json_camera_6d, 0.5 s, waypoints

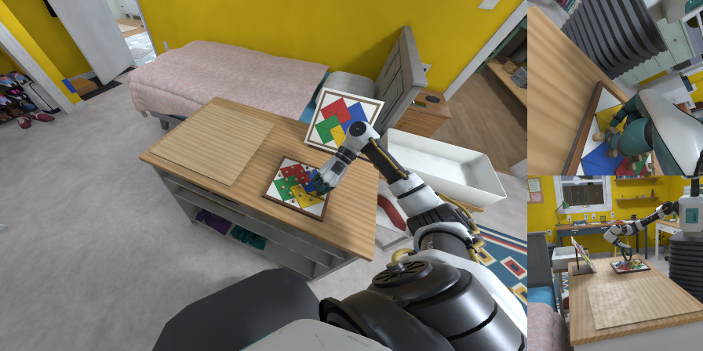R 209 57 658, -31 56 77, -52 58 -63, 1, tips 15 35 124, 16 60 125, 7 43 71, -10 40 64, -22 40 58. Base. Camera 579, 4 -62 -79
{"arm": {"position": [0.209, 0.057, 0.658], "rotation": [0.797, 0.594, -0.106, -0.517, 0.581, -0.629], "gripper": 0.001, "thumb": [0.015, 0.035, 0.124], "index": [0.016, 0.060, 0.125], "middle": [0.007, 0.043, 0.071], "ring": [-0.010, 0.040, 0.064], "little": [-0.022, 0.040, 0.058]}, "base": [0.000, 0.000, 0.000]}

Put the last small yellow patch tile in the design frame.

{"arm": {"position": [0.207, 0.061, 0.658], "rotation": [0.810, 0.581, -0.079, -0.525, 0.658, -0.540], "gripper": 0.000, "thumb": [0.015, 0.037, 0.124], "index": [0.015, 0.058, 0.125], "middle": [0.006, 0.043, 0.071], "ring": [-0.010, 0.041, 0.064], "little": [-0.021, 0.040, 0.058]}, "base": [0.000, 0.000, 0.000]}
